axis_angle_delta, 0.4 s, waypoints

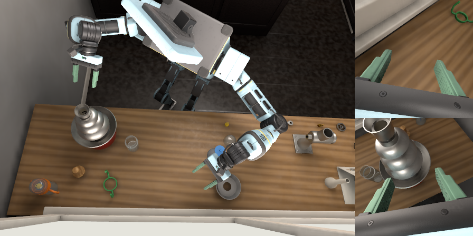R 527 -250 1120, 67 18 -72, 26 -96 0, 72. L 591 381 984, 68 -32 -66, -42 -91 1, 75. Base. Camera 788 275 2013, -35 -11 -93, -51 85 9

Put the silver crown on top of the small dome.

done
